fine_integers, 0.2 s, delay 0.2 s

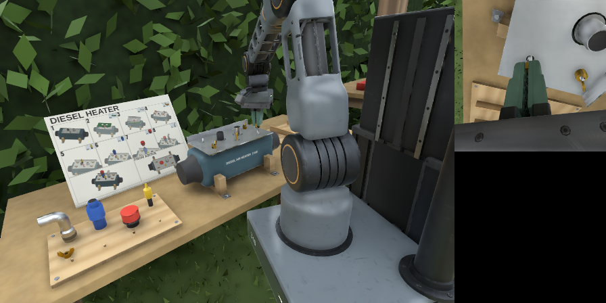R 46 -396 173, 0 1 -100, 80 -60 0, 2. Base. Camera 308 394 429, -17 -90 -40, -97 22 -8
4568,-39582,17294,-28064,-13968,-98,216,0,0,0

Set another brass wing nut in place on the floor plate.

4584,-39489,16244,-28121,-13996,-11,0,5,0,3
